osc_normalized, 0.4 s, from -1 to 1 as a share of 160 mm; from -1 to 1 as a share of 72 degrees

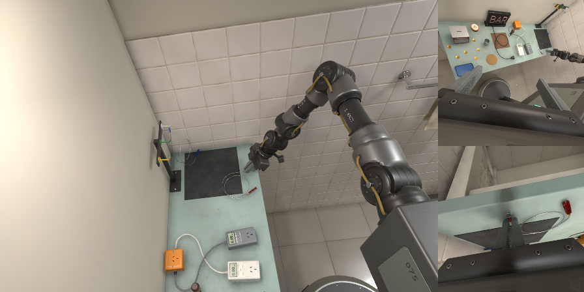R 365 -631 14, 57 0 -82, 0 100 0, 5. L 314 222 482, 35 -58 -73, -54 -76 35, 110. Base. Camera 465 38 1065, 0 -62 -79, -99 13 -11

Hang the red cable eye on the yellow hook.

[-0.070, -0.014, 0.323, -0.024, 0.019, 0.086, 1.00, 0.000, 0.000, 0.000, 0.000, 0.000, 0.000, -1.00, 0.000, 0.000, 0.000]
